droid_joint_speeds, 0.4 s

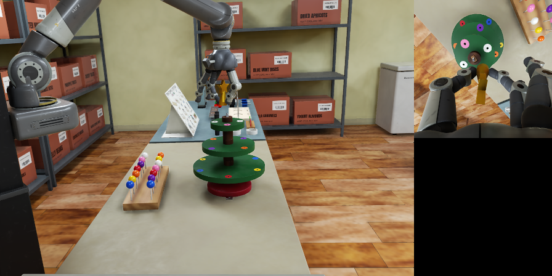R joints 18 37 -15 82 -10 73 -152, 613 -290 343, 0 1 -100, -12 99 1, 22, tips 0 -25 175, 30 94 176, 0 21 177, -30 95 176. Torso joints 858. Base. Camera -308 -1205 580, 65 71 -28, 73 -68 -4

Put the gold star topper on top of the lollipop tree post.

[0.12, 0.02, 0.03, -0.04, -0.03, 0.01, -0.25, 0.95, 0.000, 0.000, 0.000, 0.000, 0.000, 0.000, 0.000, 0.000, 0.000, 0.000, 0.000, 0.000, 0.000, 0.000, 0.000, 0.000]
